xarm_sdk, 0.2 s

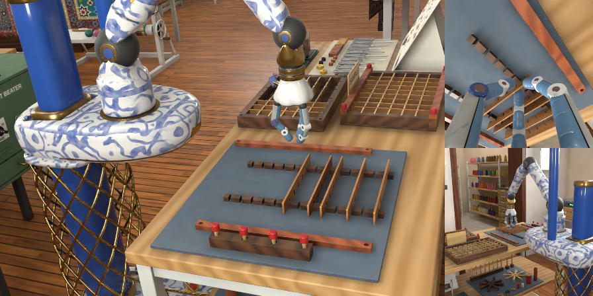R 502 27 91, 0 0 -100, 95 31 0, 16, tips 0 -15 146, 14 8 147, -14 8 147. Base. Camera 871 -1140 671, -39 81 -44, 92 38 -12
arm.set_servo_cartesian([502.0, 27.1, 90.8, -179.9, 0.1, 108.3])
arm.set_gripper_position(94)
arm.move_thumb(0.0, -15.3, 146.1)
arm.move_index(13.9, 8.1, 146.7)
arm.move_middle(-13.8, 8.1, 146.6)
base.move(0.0, 0.0, 0.0)

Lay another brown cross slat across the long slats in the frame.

arm.set_servo_cartesian([518.9, -16.7, 88.6, -180.4, 0.1, 98.8])
arm.move_thumb(0.0, -14.8, 146.3)
arm.move_index(13.2, 7.6, 146.9)
arm.move_middle(-13.3, 8.1, 147.0)
